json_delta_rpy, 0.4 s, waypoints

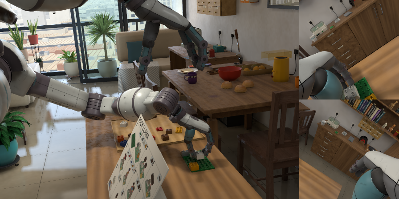R 600 -349 509, 0 0 -100, 100 0 0, 119, tips 21 -14 152, 30 130 154, 6 130 155. L 795 24 61, 1 0 -100, -100 5 -1, 26, tips 21 -35 153, 33 -81 154, 9 -81 154. Base. Camera 391 -1149 684, 17 94 -30, 98 -21 -7

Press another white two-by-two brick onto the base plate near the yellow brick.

{"right": {"position": {"x": 0.0, "y": 0.3, "z": 0.1}, "thumb": {"thumb_x": -0.1, "thumb_y": 0.0, "thumb_z": 0.0}}, "left": {"position": {"x": -1.1, "y": 1.4, "z": -4.4}, "rotation": {"roll": 0.1, "pitch": -0.5, "yaw": 0.0}, "grip": 0.09, "thumb": {"thumb_x": 2.1, "thumb_y": -24.8, "thumb_z": -8.0}, "index": {"index_x": -1.5, "index_y": 12.4, "index_z": -3.8}, "middle": {"middle_x": -0.9, "middle_y": 13.5, "middle_z": -5.5}}}
